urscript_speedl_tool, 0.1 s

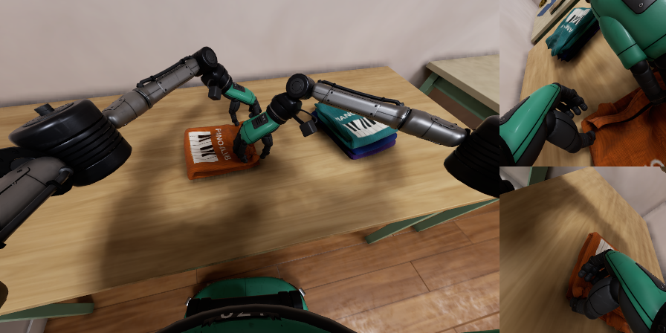R 16 420 339, 0 100 -1, -98 -1 -22, 38, tips 15 20 125, 21 73 125, 4 73 125, -12 73 121, -28 76 109. L -12 419 491, 1 100 -1, -98 0 -21, 38, tips 15 -20 124, 21 -74 125, 4 -73 125, -13 -73 121, -27 -75 109. Base. Camera 459, 1 81 59, 100 -1 0

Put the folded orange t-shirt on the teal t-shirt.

speedl(in_tool([0.005, -0.066, -0.009, 0.00, 0.00, 0.00]), a=5) # right
rq_move(154) # right
set_thumb([0.000, 0.000, 0.000]) # right
set_index([0.000, 0.000, 0.000]) # right
set_middle([0.000, 0.000, 0.000]) # right
set_ring([0.000, 0.000, 0.000]) # right
set_little([0.000, 0.000, 0.000]) # right
speedl(in_tool([0.001, -0.066, -0.007, 0.00, 0.00, 0.00]), a=5) # left
rq_move(154) # left
set_thumb([0.000, 0.000, 0.000]) # left
set_index([0.000, 0.000, 0.000]) # left
set_middle([0.000, 0.000, 0.000]) # left
set_ring([0.000, 0.000, 0.000]) # left
set_little([0.000, 0.000, 0.000]) # left
set_base([0.000, 0.000, 0.00])
